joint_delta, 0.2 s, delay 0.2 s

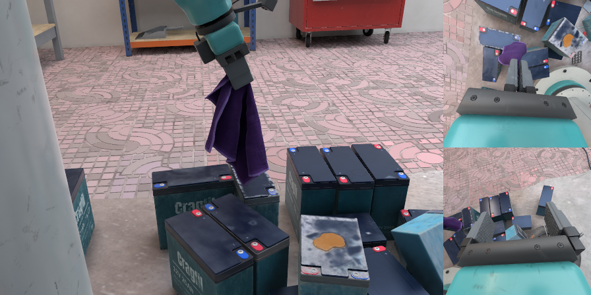R joints 40 78 84 117 49 -6, 625 -359 526, 84 34 -43, 40 -92 5, 94. L joints -1 91 91 11 -19 118, 554 71 419, 28 -27 -92, -75 -66 -3, 5. Camera -81 -256 622, 78 46 -43, 49 -87 -3

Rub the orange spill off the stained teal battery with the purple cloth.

L398535518548480522495
